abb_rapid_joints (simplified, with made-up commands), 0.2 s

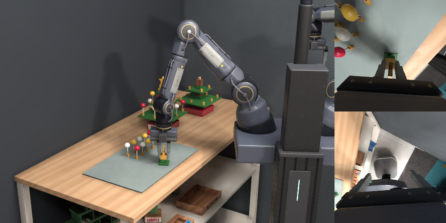R joints -24 9 5 103 -18 79 35, 358 -119 360, 0 0 -100, 0 -100 0, 110. L joints 89 25 -17 117 34 22 -135, -15 531 48, 1 0 -100, -2 -100 0, 25. Torso joints 572. Base. Camera -1916 367 962, 93 7 -35, 8 -100 0
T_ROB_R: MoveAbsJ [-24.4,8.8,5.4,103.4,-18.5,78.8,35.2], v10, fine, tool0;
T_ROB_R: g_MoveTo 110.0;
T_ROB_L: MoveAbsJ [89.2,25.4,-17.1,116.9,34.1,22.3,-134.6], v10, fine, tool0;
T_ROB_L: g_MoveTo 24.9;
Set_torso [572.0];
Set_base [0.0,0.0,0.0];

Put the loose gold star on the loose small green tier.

T_ROB_R: MoveAbsJ [-24.4,8.7,5.4,103.4,-18.4,78.9,35.2], v10, fine, tool0;
T_ROB_L: MoveAbsJ [89.3,25.7,-16.9,116.8,34.1,22.2,-134.7], v20, fine, tool0;
T_ROB_L: g_MoveTo 45.0;
Set_base [-0.1,0.0,0.0];
